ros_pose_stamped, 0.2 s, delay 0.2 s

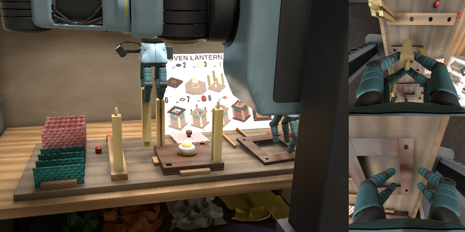R 350 -113 69, 2 0 -100, -98 -19 -2, 46, tips 19 -31 131, 19 31 131, -19 31 131, -19 -31 131. L 372 258 211, 1 1 -100, 100 6 1, 16, tips 18 16 130, 19 -16 131, -19 -6 128, -19 6 128. Base. Camera -502 333 414, 95 -14 -28, -15 -99 0
right_pose: {position: {x: 0.3499, y: -0.1133, z: 0.0689}, orientation: {x: -0.770, y: 0.638, z: -0.008, w: 0.008}}
right_gripper: {position: 0.0455}
right_thumb: {thumb_x: 0.0186, thumb_y: -0.0306, thumb_z: 0.1309}
right_index: {index_x: 0.0186, index_y: 0.0311, index_z: 0.1310}
right_middle: {middle_x: -0.0186, middle_y: 0.0311, middle_z: 0.1310}
right_ring: {ring_x: -0.0186, ring_y: -0.0311, ring_z: 0.1310}
left_pose: {position: {x: 0.3722, y: 0.2577, z: 0.2110}, orientation: {x: 0.685, y: 0.729, z: 0.006, w: 0.001}}
left_gripper: {position: 0.0160}
left_thumb: {thumb_x: 0.0185, thumb_y: 0.0159, thumb_z: 0.1304}
left_index: {index_x: 0.0186, index_y: -0.0163, index_z: 0.1306}
left_middle: {middle_x: -0.0186, middle_y: -0.0060, middle_z: 0.1275}
left_ring: {ring_x: -0.0186, ring_y: 0.0058, ring_z: 0.1276}
base: {forward: 0.0000, left: 0.0000, turn_left: 0.000}

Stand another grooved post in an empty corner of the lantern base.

right_pose: {position: {x: 0.3497, y: -0.1134, z: 0.0689}, orientation: {x: -0.770, y: 0.638, z: -0.008, w: 0.008}}
right_thumb: {thumb_x: 0.0186, thumb_y: -0.0312, thumb_z: 0.1309}
right_index: {index_x: 0.0186, index_y: 0.0314, index_z: 0.1311}
right_middle: {middle_x: -0.0186, middle_y: 0.0315, middle_z: 0.1311}
right_ring: {ring_x: -0.0186, ring_y: -0.0315, ring_z: 0.1311}
left_pose: {position: {x: 0.3179, y: 0.2071, z: 0.1939}, orientation: {x: 0.686, y: 0.727, z: 0.001, w: 0.001}}
left_gripper: {position: 0.0006}
left_thumb: {thumb_x: 0.0185, thumb_y: 0.0054, thumb_z: 0.1269}
left_index: {index_x: 0.0186, index_y: 0.0012, index_z: 0.1236}
left_middle: {middle_x: -0.0186, middle_y: 0.0005, middle_z: 0.1245}
left_ring: {ring_x: -0.0186, ring_y: -0.0006, ring_z: 0.1247}
